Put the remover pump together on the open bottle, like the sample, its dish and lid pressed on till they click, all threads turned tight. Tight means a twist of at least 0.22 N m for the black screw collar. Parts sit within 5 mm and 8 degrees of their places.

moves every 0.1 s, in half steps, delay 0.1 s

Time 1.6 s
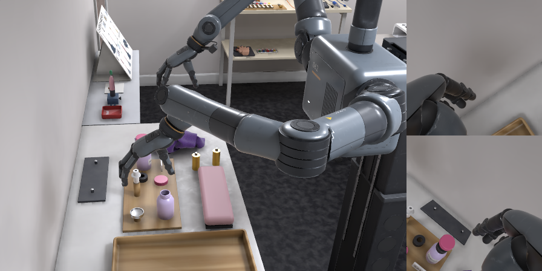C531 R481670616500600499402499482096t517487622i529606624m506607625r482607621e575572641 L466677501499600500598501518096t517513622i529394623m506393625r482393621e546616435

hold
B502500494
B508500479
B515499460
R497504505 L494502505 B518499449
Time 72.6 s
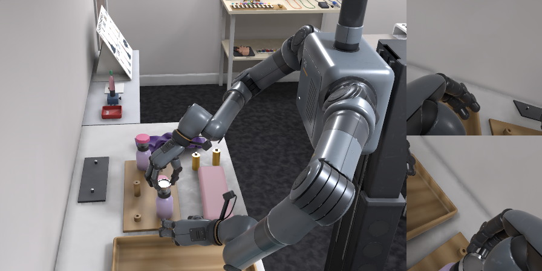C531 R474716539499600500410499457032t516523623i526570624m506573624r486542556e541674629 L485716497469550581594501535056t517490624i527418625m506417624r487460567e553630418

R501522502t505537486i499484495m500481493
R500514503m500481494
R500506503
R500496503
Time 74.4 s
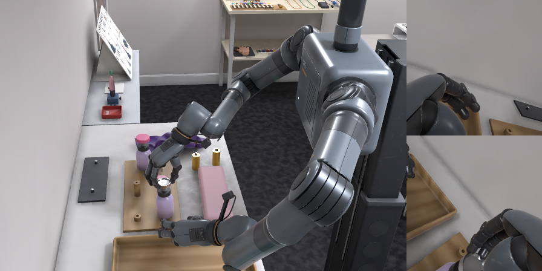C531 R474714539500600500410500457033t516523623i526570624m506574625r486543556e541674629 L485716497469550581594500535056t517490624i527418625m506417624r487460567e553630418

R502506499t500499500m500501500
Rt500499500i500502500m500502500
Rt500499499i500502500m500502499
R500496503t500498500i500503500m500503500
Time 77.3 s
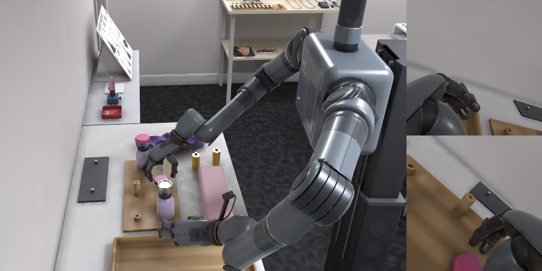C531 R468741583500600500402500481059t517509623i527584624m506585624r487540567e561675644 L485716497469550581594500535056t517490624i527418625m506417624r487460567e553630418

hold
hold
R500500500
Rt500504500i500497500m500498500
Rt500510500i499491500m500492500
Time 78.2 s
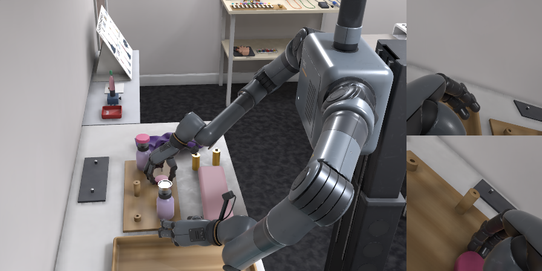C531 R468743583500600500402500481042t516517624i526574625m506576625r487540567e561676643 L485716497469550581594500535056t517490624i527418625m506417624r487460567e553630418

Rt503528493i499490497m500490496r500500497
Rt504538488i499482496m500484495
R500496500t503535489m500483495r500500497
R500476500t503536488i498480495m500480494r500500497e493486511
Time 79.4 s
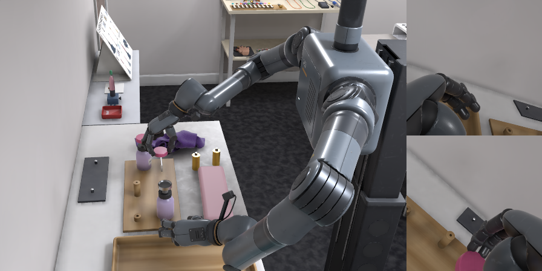C531 R468709576501600499403501477039t516520623i526574624m506577624r487541557e555665649 L485716497469550581594500535056t517490624i527418625m506417624r487460567e553630418

R509494383497476490500t503527493i499487497m500485496
R509504383498478491500t503526493r500501499
R510508393498482494500t504530491i499485496m500484495r500501499
R507510418499488496500t504528492i499486497
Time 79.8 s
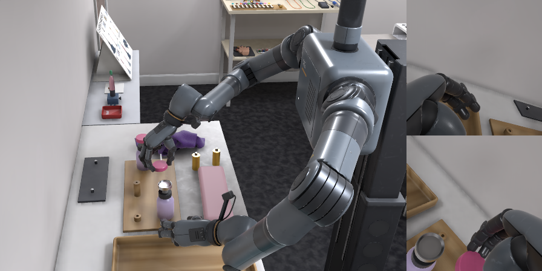C531 R470708551508600499408507461039t516520623i526574625m506577624r487542556e542668638 L485717497469550581594500535056t517490624i527418625m506417624r487460567e553630418

R505508445498492497500t504532490i499484496m500483495r500501500
R505502473t504535488i499482496m500481494
R502500493t503529492i499485497m500484496
Rt503526493i499487497m500486496
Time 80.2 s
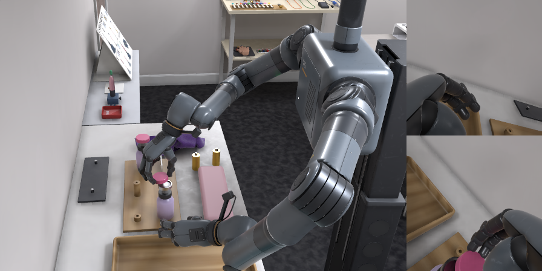C531 R471710541510599498410509457039t517520623i526574624m506577624r486543556e537670629 L485717497469550581594500535056t517490624i527418625m506417624r487460567e553630418

hold
R502500499
R507502492
R513504487
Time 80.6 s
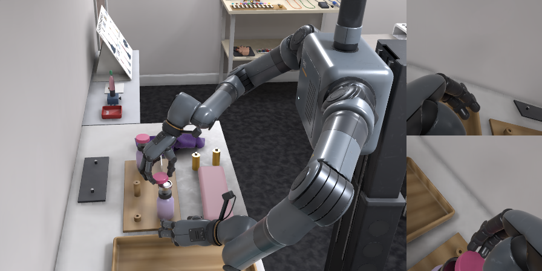C531 R471710540510599498410508457039t517520623i526574624m506577624r486543556e537670629 L485716497469550581594500535056t517490624i527418625m506417624r487460567e553630418

R513506490
R508508497
R507508499
R508506501
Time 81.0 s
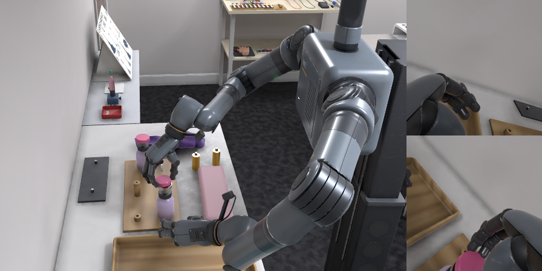C531 R473711539510599498410508457039t517520623i526574624m506577624r486543556e537671628 L485716497469550581594500535056t517490624i527418625m506417624r487460567e553630418

R509504498
R507504499
R504504499500498503500
R503504500502498506500
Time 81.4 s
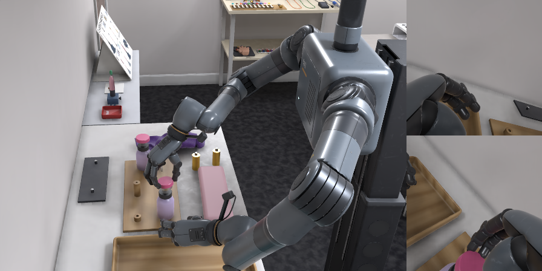C531 R475712538510599498410508457039t517520623i526574624m506577624r486543556e538672628 L485716497469550581594500535056t517490624i527418625m506417624r487460567e553630418

R503504500502500509500
R502502499502500509500
R502502499502500509500t501526493
R502502499500500510500
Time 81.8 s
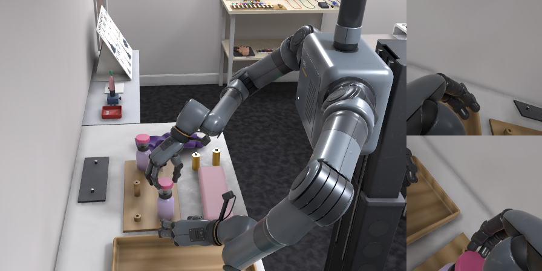C531 R475713538504600500410503456039t517520623i526574624m506577624r486543556e539673629 L485716497469550581594500535056t517490624i527418625m506417624r487460567e553630418

R503502500501500507500
hold
R500500500
hold
hold
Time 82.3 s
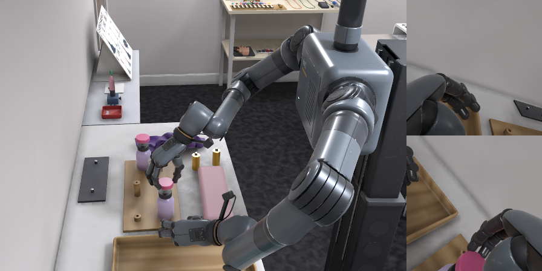C531 R475713538500600500410500456039t516520623i526574624m506577624r486543556e541674629 L485716497469550581594500535056t517490624i527418625m506417624r487460567e553630418

hold
R500506500
R498512501
R498516501
R501518502t504528492i499486497m500484495
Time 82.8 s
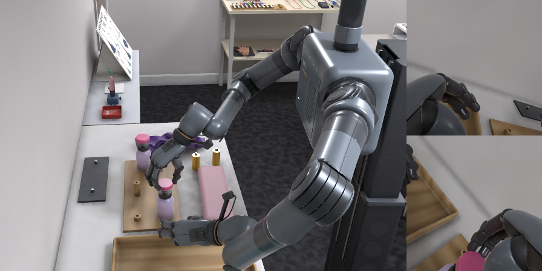C531 R475714538499600500410499456039t516519623i526574624m506577624r486543556e541674629 L485716497469550581594500535056t517490624i527418625m506417624r487460567e553630418

R501518502t504532490i499485497m500483495
R501516502t505536488i499483496m500481494
R501508502t505538487i499482496
R501502502e495494504
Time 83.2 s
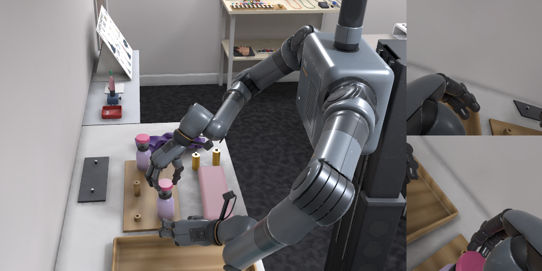C531 R475715538499600500410499456039t516520623i526573624m506576624r486543556e541674629 L485716497469550581594501535056t517490624i527418625m506417624r487460567e553630418

R501496502t505537487m500480494
R501490502
Rt505534489i499483496m500482494
R500494500t504527493i499487497m500485496
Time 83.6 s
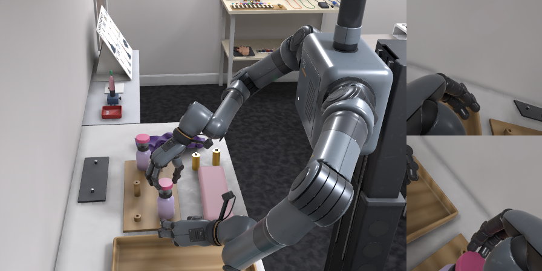C531 R475713538500600500410500456039t516520623i526573625m506577624r486543556e540673629 L485717497469550581594500535056t517490624i527418625m506417624r487460567e553630418

Rt504526493
hold
Rt502520495i499490498m500489497
R500504500t500507499i500497499m500496499
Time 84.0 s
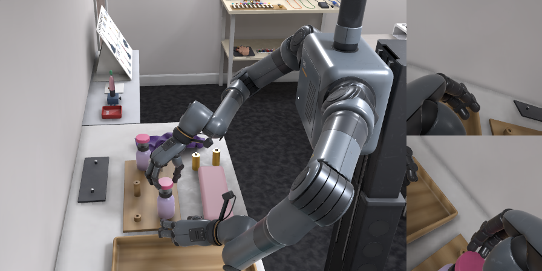C531 R475713538500600500410500456039t517519623i526574625m506576624r486543556e540673629 L485716497469550581594500535056t517490624i527418625m506417624r487460567e553630418

R500508500t499500500i500501500m500501500
Rt500499500i500501500m500502500
Rt500499500i500502500m500502500
Rt500498500i500502500m500502500
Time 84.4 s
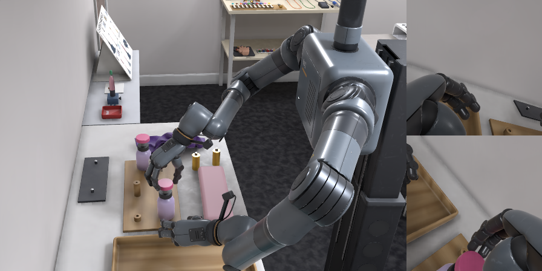C531 R475714538500600500410500456043t517517623i526575625m506578624r486543556e540673629 L485716497469550581594500535056t517490624i527418625m506417624r487460567e553630418

R500498500t500494500i501505500m500505500r500499502
R500480500t500489500i501511500m500510500r500499505
R501458502t500486500i501515500m500515500r500499505
R500440513t500489500r500499505
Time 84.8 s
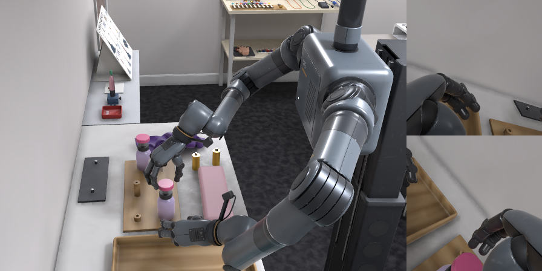C531 R475711538500600500410500456058t517510624i527583625m506585625r487542559e540673629 L485716497469550581594500535056t517490624i527418625m506417624r487460567e553630418

R500430528m500505500r500499505
R498438555r500499504
R499456580r500499504
R498470591m500499500e535462567
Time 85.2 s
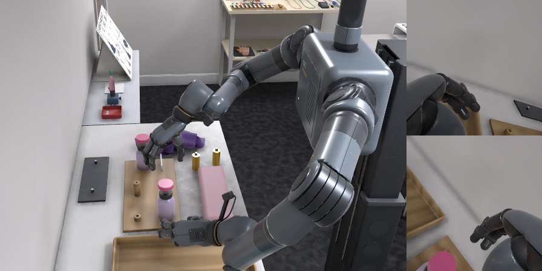C531 R475698547499600500410499456076t517501623i528592625m506593625r487541565e540668635 L485717497469550581594500535056t517490624i527418625m506417624r487460567e553630418

R498478588
R499484570
R499490547
R499494521
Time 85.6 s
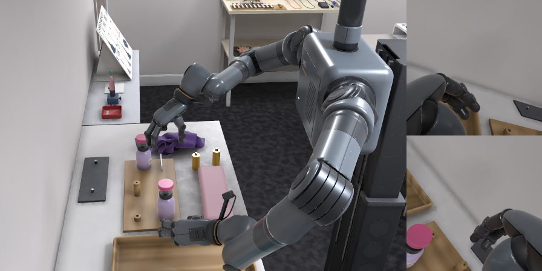C531 R475694563499600500410499456075t517501623i528592625m506593625r487540567e548661648 L485716497469550581594500535056t517490624i527418625m506417624r487460567e553630418

R499498506
hold
hold
hold
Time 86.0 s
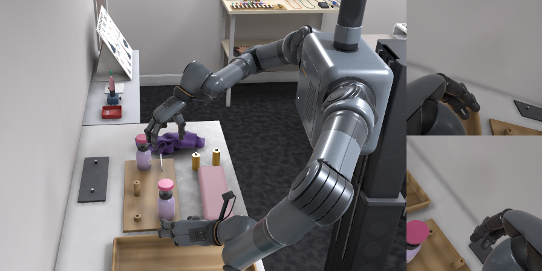C531 R475693566499600500410500456075t517501623i528592625m506593625r487540567e549659650 L485717497469550581594500535056t517490624i527418625m506417624r487460567e553630418

hold
hold
hold
hold
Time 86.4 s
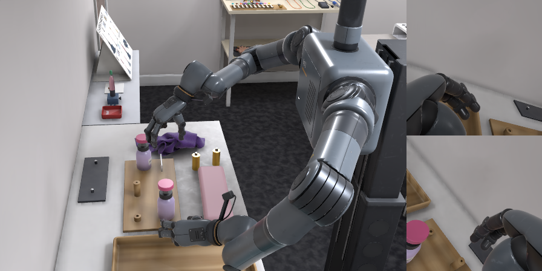C531 R475693566500600500410500456075t517501623i528592625m506593625r487540567e549659650 L485716497469550581594500535056t517490624i527418625m506417624r487460567e553630418

hold
hold
hold
hold
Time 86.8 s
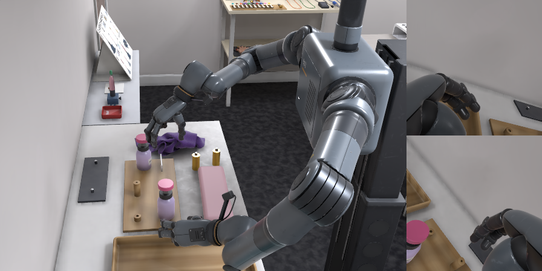C531 R475693566500600500410500456075t517501623i528592625m506593625r487540567e549659650 L485716497469550581594500535056t517490624i527418625m506417624r487460567e553630418

done
